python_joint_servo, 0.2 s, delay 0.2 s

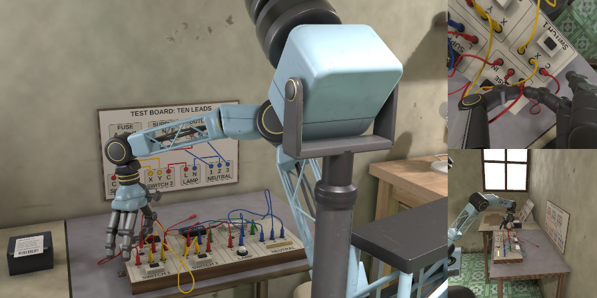R joints 15 33 54 88 -25 81 -76, 661 233 908, -13 -7 -99, -48 88 1, 4, tips 0 -15 159, 30 94 177, 0 12 161, -30 94 177. Torso joints 239. Camera -469 645 1519, 82 -51 -27, -53 -85 0
arm.servo_j([0.262, 0.584, 0.949, 1.540, -0.445, 1.416, -1.329])
arm.gripper.move(0.004)
arm.move_thumb(0.000, -0.015, 0.159)
arm.move_index(0.030, 0.094, 0.177)
arm.move_middle(0.000, 0.012, 0.161)
arm.move_ring(-0.030, 0.094, 0.177)
torso.move(0.239)

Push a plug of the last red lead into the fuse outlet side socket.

arm.servo_j([0.240, 0.602, 0.933, 1.533, -0.460, 1.433, -1.317])
arm.gripper.move(0.000)
arm.move_thumb(0.000, -0.006, 0.154)
arm.move_index(0.030, 0.095, 0.176)
arm.move_middle(0.000, -0.002, 0.153)
arm.move_ring(-0.030, 0.094, 0.176)
